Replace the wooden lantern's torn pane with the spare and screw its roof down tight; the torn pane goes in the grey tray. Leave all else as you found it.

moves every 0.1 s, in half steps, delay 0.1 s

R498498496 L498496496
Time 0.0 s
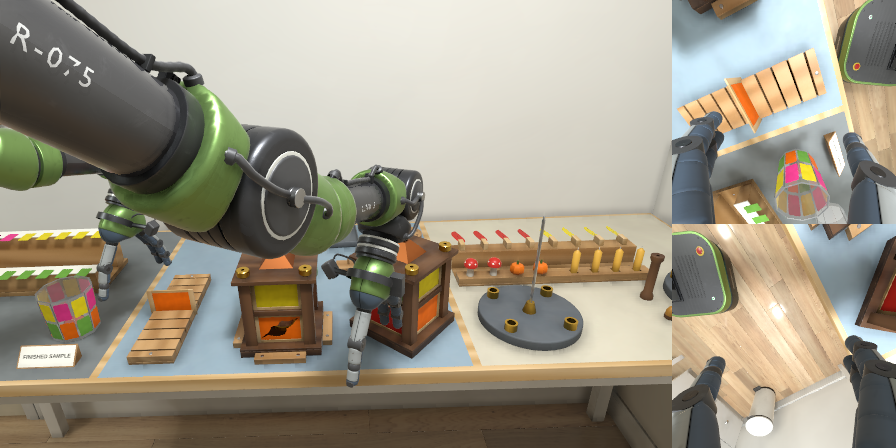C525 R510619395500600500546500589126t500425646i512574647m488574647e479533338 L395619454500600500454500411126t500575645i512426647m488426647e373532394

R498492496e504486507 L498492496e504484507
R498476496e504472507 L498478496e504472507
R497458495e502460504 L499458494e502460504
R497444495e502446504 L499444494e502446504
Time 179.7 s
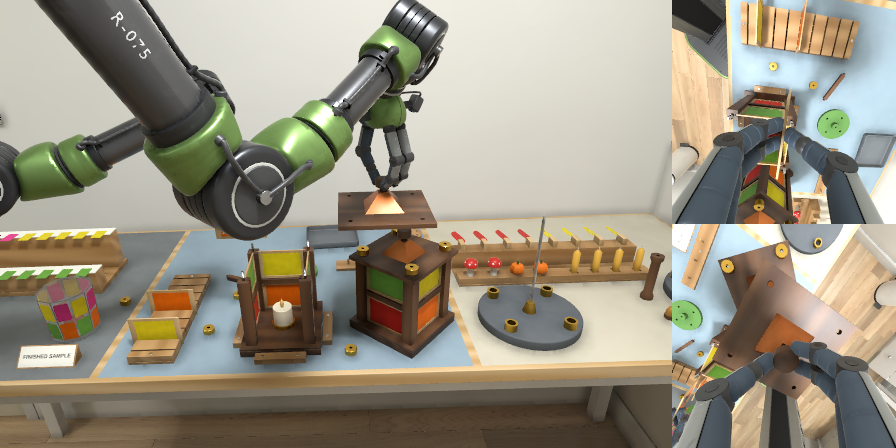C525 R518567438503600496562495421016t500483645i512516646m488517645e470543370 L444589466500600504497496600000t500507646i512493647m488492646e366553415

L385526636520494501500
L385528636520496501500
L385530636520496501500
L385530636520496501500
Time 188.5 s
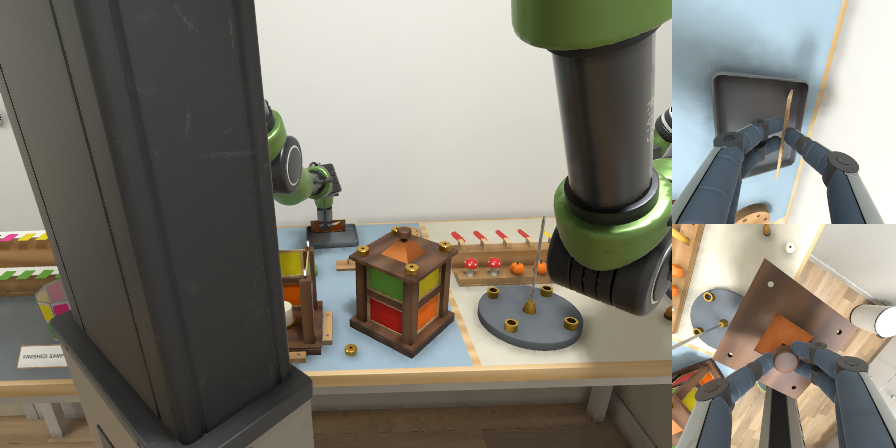C525 R622584419503600495555494416016t500483645i512516646m488517645e569561356 L487641562498590543492457590000t500507645i512493647m488492646e468562446

L508496500t500495498i500505498m500505498
L516496501t500500499i500501500m500501500
L516498501t500501500i500498500m500498500
L510500498t500502500i500497500m500497500
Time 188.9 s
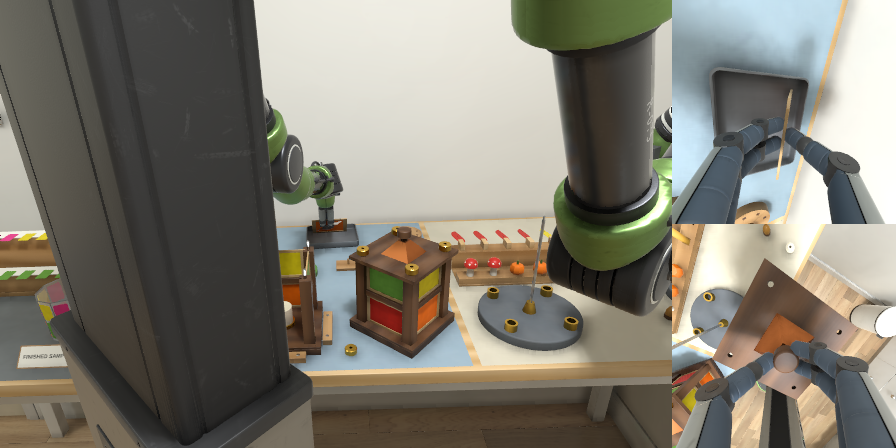C525 R622584419503600495555494416016t500483645i512516646m488517645e569561356 L489640563498590543492457590000t500509646i512492648m488491646e469561447

L503504494t500503500i500496500m500496500
L500508492t500508500i500491500m500492500
L500512492t500513500i500487499m500488500
L498514490i500490499m500492500
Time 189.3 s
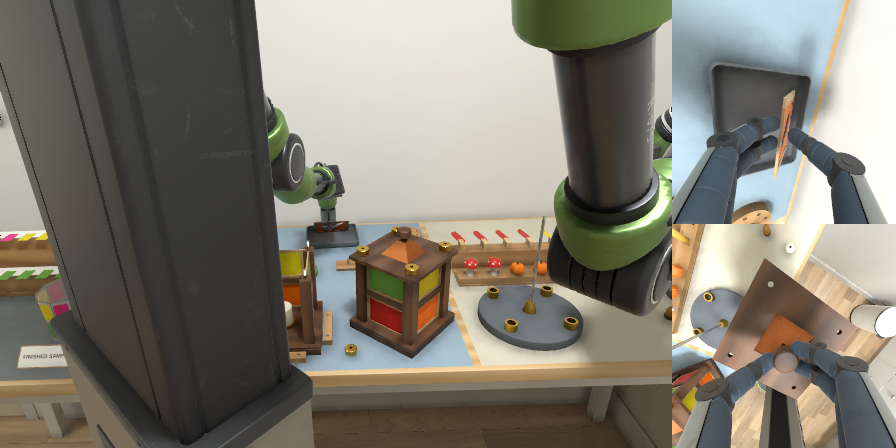C525 R622584419503600495555495416016t500483645i512516646m488517645e569561356 L490642562498590543492457590012t500515646i512486647m488485646e469561448

L498516493m500495500
L498518493
L498518493
L500516492
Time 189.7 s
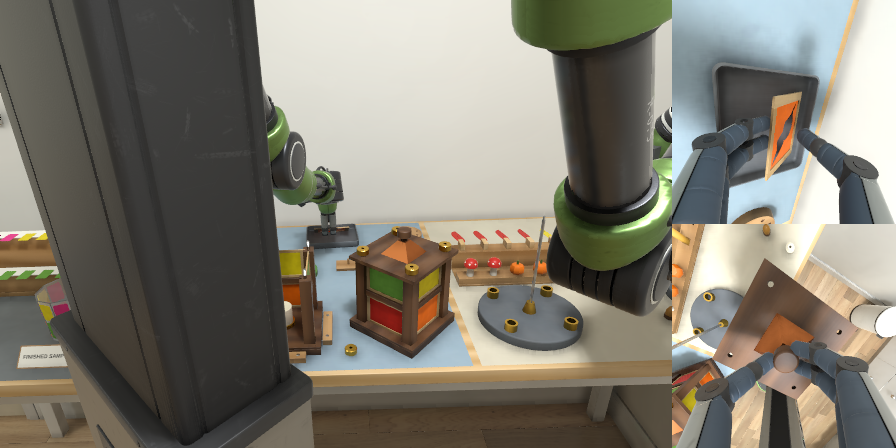C525 R622584419503600495555495416016t500483645i512516646m488517645e569561356 L489645561498590543492457590028t500523646i512478647m488478646e470560448

L500510486
L500502480
L498496473
L500488472
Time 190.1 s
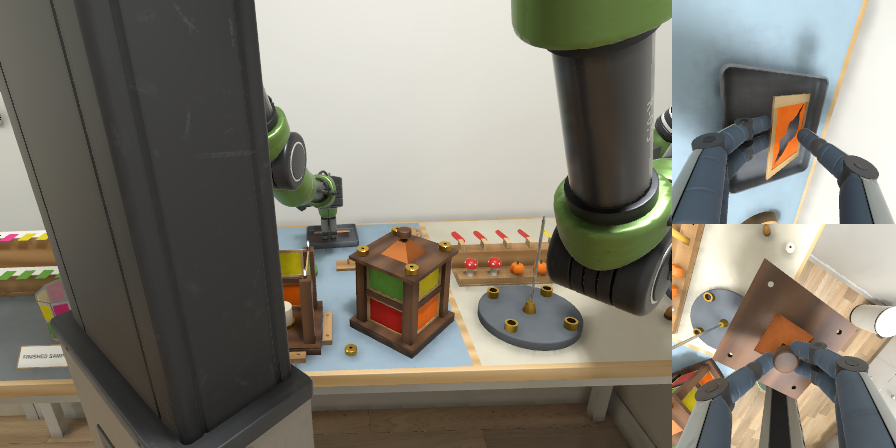C525 R622584419503600495555494416016t500483645i512516646m488517645e569561356 L490647560498590543492457590028t500523646i512478647m488478646e470560448

L501480473
Rt500523489i500481492 L501470479
L500466486
L500466492
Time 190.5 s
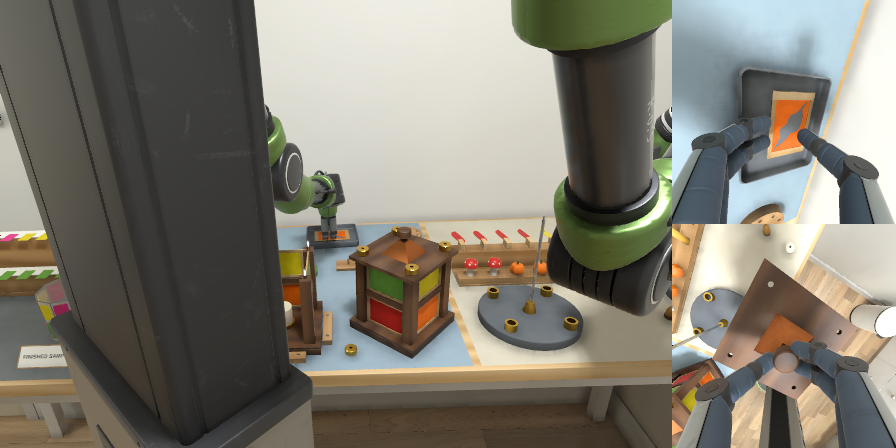C525 R622584419503600495555495416016t500483645i512516646m488517645e569561356 L490643556498590543492457590028t500523646i512478647m488478646e468564441

L500474494
L500484497
hold
hold
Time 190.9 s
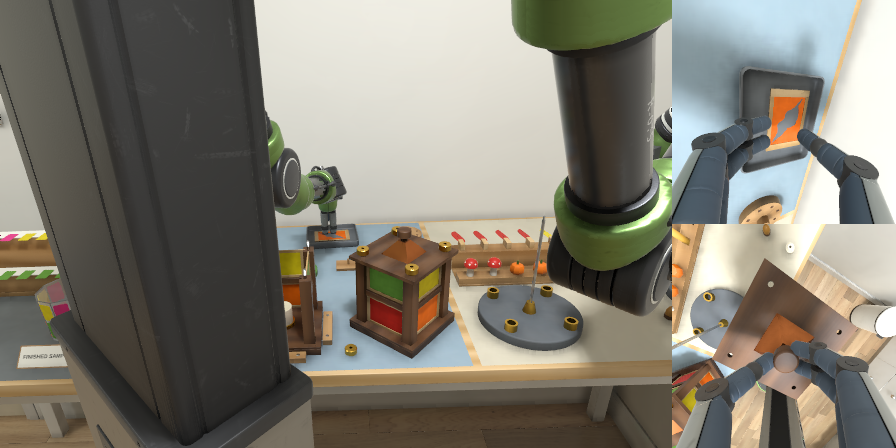C525 R622584419503600495555495416016t500483645i512516646m488517645e569561356 L490640556498590543492457590028t500523646i512478647m488478646e467565439

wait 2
R500488497e501488501 L499488499e501488501
R500472497e501472501 L499472499e501472501
R499452499e503456503 L499452499e501458501
R497436497e504446504 L499436496e500450497
